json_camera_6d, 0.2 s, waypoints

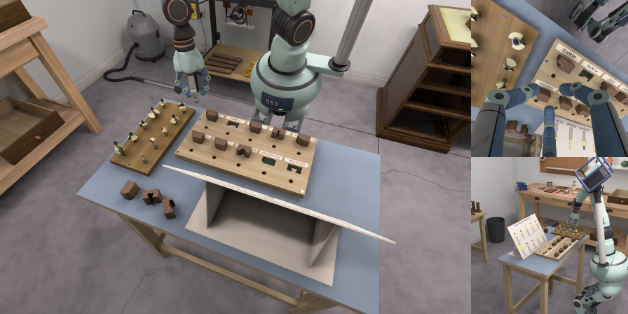R -132 -208 771, 8 71 70, 93 20 -31, 36, tips 0 -26 147, 23 13 146, -23 13 147. Base. Camera 612, -1 -61 -79
{"arm": {"position": [-0.132, -0.208, 0.771], "rotation": [0.357, -0.679, 0.641, 0.931, 0.199, -0.307], "gripper": 0.036, "thumb": [0.000, -0.026, 0.147], "index": [0.023, 0.013, 0.146], "middle": [-0.023, 0.013, 0.147]}, "base": [0.000, 0.000, 0.000]}

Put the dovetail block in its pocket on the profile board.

{"arm": {"position": [-0.132, -0.209, 0.771], "rotation": [0.356, -0.679, 0.642, 0.931, 0.198, -0.308], "gripper": 0.036, "thumb": [0.000, -0.026, 0.147], "index": [0.023, 0.012, 0.146], "middle": [-0.023, 0.013, 0.147]}, "base": [0.017, -0.028, 0.000]}
